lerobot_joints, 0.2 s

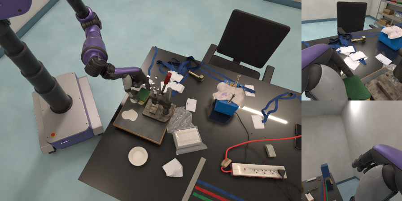R joints 15 24 -26 136 28 -50 58, 632 -16 494, 24 84 -48, 90 -1 43, 168, tips 26 -19 216, 37 182 218, 7 183 219, -22 184 213, -49 181 180. L joints -15 14 -1 124 -35 -98 133, 504 627 98, 59 25 -77, 49 -87 9, 51, tips 26 -26 218, 26 -131 220, 11 -76 127, -17 -70 114, -37 -69 103. Torso joints 618. Camera 1115 429 1169, -45 18 -88, 38 93 0
{"right_j1.pos": 15.1, "right_j2.pos": 23.5, "right_j3.pos": -25.6, "right_j4.pos": 136.3, "right_j5.pos": 28.1, "right_j6.pos": -50.4, "right_j7.pos": 57.8, "right_grip.pos": 100, "right_thumb_x.pos": 26.2, "right_thumb_y.pos": -18.5, "right_thumb_z.pos": 216.2, "right_index_x.pos": 36.9, "right_index_y.pos": 182.4, "right_index_z.pos": 218.3, "right_middle_x.pos": 7.0, "right_middle_y.pos": 183.1, "right_middle_z.pos": 219.3, "right_ring_x.pos": -21.9, "right_ring_y.pos": 183.8, "right_ring_z.pos": 212.8, "right_little_x.pos": -49.1, "right_little_y.pos": 180.7, "right_little_z.pos": 180.0, "left_j1.pos": -15.3, "left_j2.pos": 14.3, "left_j3.pos": -1.5, "left_j4.pos": 124.2, "left_j5.pos": -34.5, "left_j6.pos": -98.1, "left_j7.pos": 133.5, "left_grip.pos": 30, "left_thumb_x.pos": 26.0, "left_thumb_y.pos": -26.1, "left_thumb_z.pos": 218.1, "left_index_x.pos": 26.3, "left_index_y.pos": -130.8, "left_index_z.pos": 219.6, "left_middle_x.pos": 11.2, "left_middle_y.pos": -76.1, "left_middle_z.pos": 127.4, "left_ring_x.pos": -16.9, "left_ring_y.pos": -70.2, "left_ring_z.pos": 113.6, "left_little_x.pos": -37.1, "left_little_y.pos": -68.5, "left_little_z.pos": 102.7, "t1.pos": 618.0}

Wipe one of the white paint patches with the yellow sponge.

{"right_j1.pos": 15.1, "right_j2.pos": 23.5, "right_j3.pos": -25.5, "right_j4.pos": 136.4, "right_j5.pos": 28.1, "right_j6.pos": -50.5, "right_j7.pos": 57.8, "right_grip.pos": 100, "right_thumb_x.pos": 26.1, "right_thumb_y.pos": -18.5, "right_thumb_z.pos": 216.2, "right_index_x.pos": 36.9, "right_index_y.pos": 182.3, "right_index_z.pos": 218.3, "right_middle_x.pos": 6.9, "right_middle_y.pos": 183.1, "right_middle_z.pos": 219.3, "right_ring_x.pos": -22.0, "right_ring_y.pos": 183.8, "right_ring_z.pos": 212.8, "right_little_x.pos": -49.1, "right_little_y.pos": 180.7, "right_little_z.pos": 180.0, "left_j1.pos": -14.4, "left_j2.pos": 13.0, "left_j3.pos": -2.8, "left_j4.pos": 122.4, "left_j5.pos": -35.6, "left_j6.pos": -96.6, "left_j7.pos": 135.3, "left_grip.pos": 21, "left_thumb_x.pos": 26.4, "left_thumb_y.pos": -30.1, "left_thumb_z.pos": 217.8, "left_index_x.pos": 26.6, "left_index_y.pos": -127.8, "left_index_z.pos": 219.3, "left_middle_x.pos": 11.2, "left_middle_y.pos": -76.1, "left_middle_z.pos": 127.6, "left_ring_x.pos": -17.0, "left_ring_y.pos": -70.2, "left_ring_z.pos": 113.6, "left_little_x.pos": -36.6, "left_little_y.pos": -68.6, "left_little_z.pos": 102.8, "t1.pos": 617.4}
